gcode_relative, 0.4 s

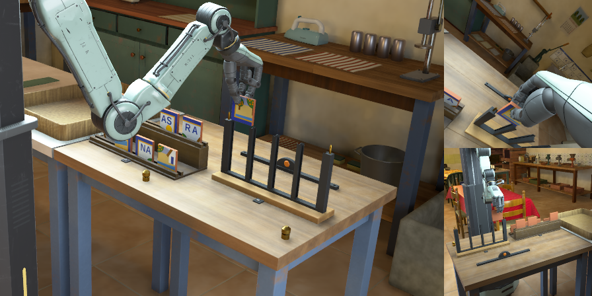R 596 -222 255, 3 -8 -100, 97 -23 5, 3, tips 20 44 148, 31 66 150, 9 67 150, -14 52 68. Base. Camera -867 -949 718, 83 44 -35, 49 -87 7

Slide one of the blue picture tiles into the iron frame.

G91 G1 X0.3 Y0.2 Z-47.1 A0.0 B-0.2 C-0.2 S0.0
